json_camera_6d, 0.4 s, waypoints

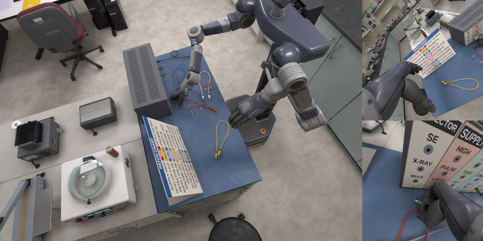R -26 -110 1344, 7 67 74, -98 -10 19, 0, tips 18 35 106, 19 55 108, 6 44 64, -9 41 57, -21 40 52. L 255 -20 806, 13 45 88, 95 -30 2, 96, tips 15 12 123, 21 -106 124, 4 -106 125, -13 -107 122, -28 -104 102. Base. Camera 1994, -12 -45 -88
{"right": {"position": [-0.026, -0.110, 1.344], "rotation": [-0.201, 0.735, -0.647, -0.977, -0.100, 0.190], "gripper": 0.000, "thumb": [0.018, 0.035, 0.106], "index": [0.019, 0.055, 0.108], "middle": [0.006, 0.044, 0.064], "ring": [-0.009, 0.041, 0.057], "little": [-0.021, 0.040, 0.052]}, "left": {"position": [0.255, -0.020, 0.806], "rotation": [-0.270, -0.841, 0.470, 0.955, -0.297, 0.016], "gripper": 0.096, "thumb": [0.015, 0.012, 0.123], "index": [0.021, -0.106, 0.124], "middle": [0.004, -0.106, 0.125], "ring": [-0.013, -0.107, 0.122], "little": [-0.028, -0.104, 0.102]}, "base": [0.000, 0.000, 0.000]}

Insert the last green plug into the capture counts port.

{"right": {"position": [-0.015, -0.166, 1.308], "rotation": [-0.259, 0.730, -0.633, -0.963, -0.146, 0.226], "gripper": 0.000, "thumb": [0.020, 0.053, 0.096], "index": [0.023, 0.038, 0.097], "middle": [0.006, 0.045, 0.063], "ring": [-0.010, 0.042, 0.056], "little": [-0.021, 0.041, 0.051]}, "left": {"position": [0.256, -0.020, 0.806], "rotation": [-0.270, -0.842, 0.468, 0.955, -0.297, 0.017], "gripper": 0.096, "thumb": [0.015, 0.012, 0.123], "index": [0.021, -0.106, 0.124], "middle": [0.004, -0.106, 0.125], "ring": [-0.013, -0.107, 0.122], "little": [-0.028, -0.104, 0.102]}, "base": [0.000, 0.000, 0.000]}
